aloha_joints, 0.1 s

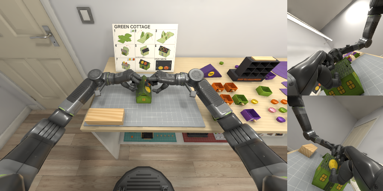R joints 48 28 -36 83 119 -65 -68, 500 -28 93, 0 72 -69, 1 69 72, 18, tips 17 24 107, 17 71 108, 7 43 75, -10 40 66, -21 39 60. L joints 52 27 -42 76 131 -64 -78, 511 16 97, -2 -79 -62, 1 62 -79, 0, tips 17 -25 106, 19 -35 72, 6 -43 74, -10 -40 66, -22 -39 59. Torso joints 257. Base. Head 0 45. Camera 109 0 493, 65 0 -76, 0 -100 0
[0.899, 0.479, -0.736, 1.327, 2.288, -1.113, -1.358, 0.00, 0.017, -0.025, 0.106, 0.019, -0.035, 0.072, 0.006, -0.043, 0.074, -0.010, -0.040, 0.066, -0.022, -0.039, 0.059, 0.830, 0.491, -0.620, 1.447, 2.085, -1.135, -1.194, 0.19, 0.017, 0.024, 0.107, 0.017, 0.071, 0.108, 0.007, 0.043, 0.075, -0.010, 0.040, 0.066, -0.021, 0.039, 0.060, 0.257, 0.000, 0.000, 0.000, -0.001, 0.787]

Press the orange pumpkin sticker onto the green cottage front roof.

[0.929, 0.449, -0.732, 1.254, 2.284, -1.138, -1.372, 0.00, 0.017, -0.025, 0.107, 0.019, -0.035, 0.072, 0.006, -0.043, 0.075, -0.010, -0.040, 0.066, -0.021, -0.039, 0.059, 0.856, 0.495, -0.608, 1.423, 2.096, -1.162, -1.188, 0.25, 0.016, 0.020, 0.106, 0.017, 0.074, 0.108, 0.007, 0.043, 0.075, -0.010, 0.040, 0.066, -0.021, 0.039, 0.059, 0.257, 0.000, 0.000, 0.000, 0.001, 0.786]
